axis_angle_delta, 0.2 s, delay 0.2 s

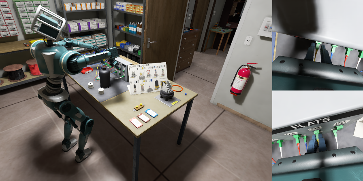R 601 -187 137, 55 -11 -83, -23 -97 -2, 8. L 682 132 99, 33 -9 -94, -24 -97 1, 20. Base. Camera -602 -1221 884, 70 46 -55, 56 -83 3

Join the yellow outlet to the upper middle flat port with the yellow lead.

right position: 0.0 0.0 0.0; gripper: 2.0
left position: 0.0 0.0 0.0
base: 0.0 0.0 0.0
